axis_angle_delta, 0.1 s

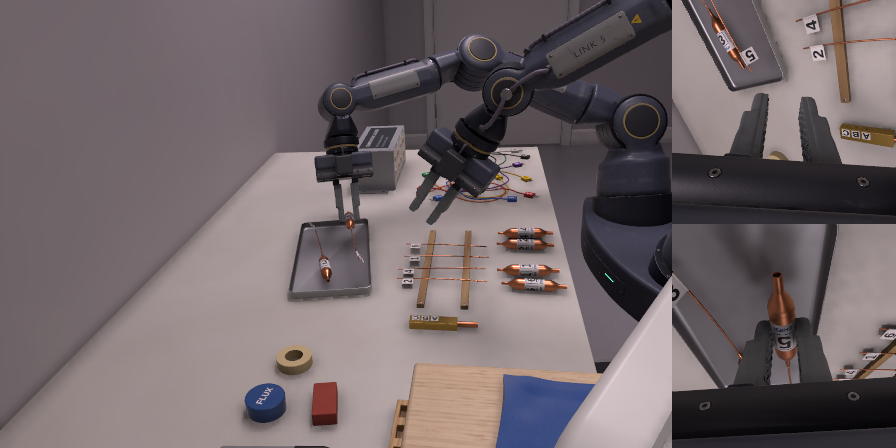R 644 -52 53, -4 43 -90, -100 -9 1, 18. L 510 153 141, 54 -11 -83, -72 45 -53, 24. Camera 577 1041 517, 8 -91 -40, -99 -5 -9

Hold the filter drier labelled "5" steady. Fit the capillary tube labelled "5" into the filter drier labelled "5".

right position: 1.4 0.4 -1.7; rotation: 0.10 -0.65 -0.76 0.3; gripper: 0.0
